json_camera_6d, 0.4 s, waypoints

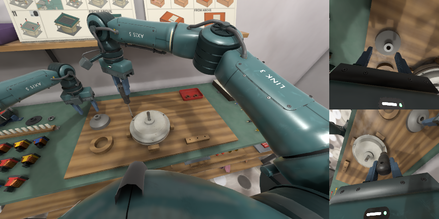R -167 -79 448, 0 71 70, -87 -35 36, 32. L -388 4 563, 0 71 71, 95 -21 22, 64. Base. Camera 517, 0 -71 -70
{"right": {"position": [-0.167, -0.079, 0.448], "rotation": [-0.501, 0.605, -0.619, -0.866, -0.351, 0.357], "gripper": 0.032}, "left": {"position": [-0.388, 0.004, 0.563], "rotation": [-0.303, -0.673, 0.675, 0.953, -0.212, 0.217], "gripper": 0.064}, "base": [0.000, 0.000, 0.000]}

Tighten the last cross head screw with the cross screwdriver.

{"right": {"position": [-0.154, -0.084, 0.424], "rotation": [0.338, 0.663, -0.668, -0.941, 0.237, -0.242], "gripper": 0.022}, "left": {"position": [-0.388, 0.004, 0.563], "rotation": [-0.303, -0.673, 0.675, 0.953, -0.212, 0.217], "gripper": 0.064}, "base": [0.000, 0.000, 0.000]}
